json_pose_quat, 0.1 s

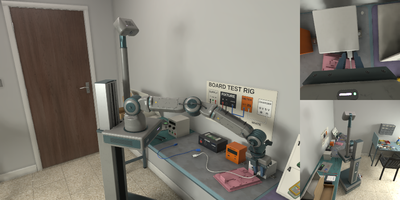R 799 -29 39, 15 22 -96, 81 -59 -1, 25. Base. Camera 648 -1090 701, -39 89 -26, 92 39 -4
{"arm": {"position": [0.799, -0.029, 0.039], "rotation": [0.065, -0.884, -0.448, -0.121], "gripper": 0.025}, "base": [0.000, 0.000, 0.000]}

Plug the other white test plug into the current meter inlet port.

{"arm": {"position": [0.799, -0.029, 0.041]}}
